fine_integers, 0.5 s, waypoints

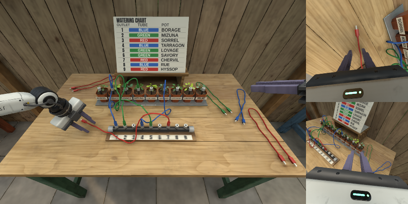R 514 -379 286, 70 45 -56, 54 -84 0, 24. L 515 322 32, 20 -17 -96, 86 -44 26, 40. Base. Head 0 45. Camera 151 1 575, 70 0 -71, 0 -100 0
51448,-37898,28565,-24586,-7248,-13093,2444,51500,32207,3247,24655,14974,1243,3996,0,0,0,13,7921

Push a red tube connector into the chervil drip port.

51428,-37954,28549,-24584,-7245,-13096,2444,50737,32817,9817,24666,14992,1242,3996,1,-5,-2,8,7919
